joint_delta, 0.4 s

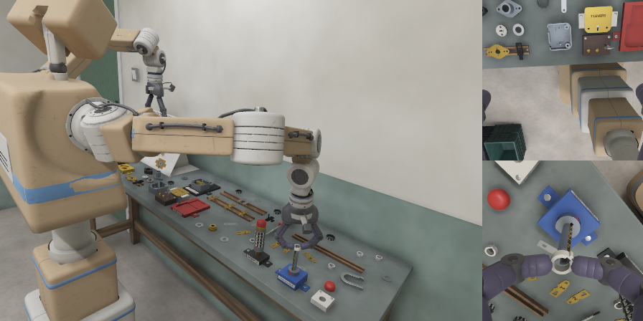R joints 109 65 -120 85 -69 6 -24, 404 -515 103, 13 0 -99, -69 72 -9, 14, tips 0 -16 130, 0 14 130. L joints 136 18 -115 88 -84 43 -117, 400 205 326, 0 0 -100, 0 -100 0, 126, tips 0 75 146, 0 -74 147. Torso joints 554. Base. Camera -206 -851 569, 69 65 -32, 70 -71 7

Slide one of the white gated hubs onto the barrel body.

R479417482389454570467486t500502498i500495498 L500500501501500500501500 B500500500
